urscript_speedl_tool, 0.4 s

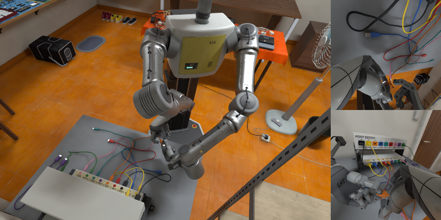R 15 818 489, 15 89 -42, -88 -7 -47, 14, tips 16 29 122, 18 72 124, 7 48 76, -11 45 67. L 23 816 481, -47 -5 88, 12 -99 1, 0, tips 18 -41 122, 19 -61 124, 7 -48 68, -11 -47 60. Base. Camera 923, 3 76 65, 100 -4 0

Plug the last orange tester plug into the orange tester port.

speedl(in_tool([-0.006, 0.002, -0.017, -0.06, -0.01, 0.14]), a=5) # right
rq_move(220) # right
set_thumb([0.000, 0.000, 0.000]) # right
set_index([0.000, 0.000, 0.000]) # right
set_middle([0.002, 0.000, 0.003]) # right
set_ring([0.000, -0.004, 0.005]) # right
speedl(in_tool([-0.001, 0.001, -0.001, 0.11, -0.01, -0.04]), a=5) # left
rq_move(255) # left
set_thumb([0.000, 0.000, 0.000]) # left
set_index([0.000, 0.000, 0.000]) # left
set_middle([0.000, 0.000, 0.000]) # left
set_ring([0.000, 0.000, 0.000]) # left
set_base([0.000, 0.000, 0.000])
